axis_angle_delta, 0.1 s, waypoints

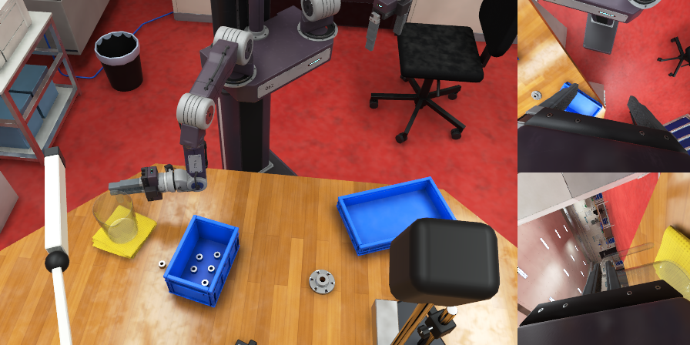R 110 -707 154, -50 -87 -1, 9 -4 -99, 12. L 384 130 495, 0 0 -100, 0 100 0, 110. Camera 1073 -893 1373, -48 38 -79, 62 78 0

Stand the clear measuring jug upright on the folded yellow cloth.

right position: 0.1 0.0 -0.1; gripper: 3.1
left position: 0.0 0.0 0.0; rotation: -0.78 -0.61 -0.16 0.1
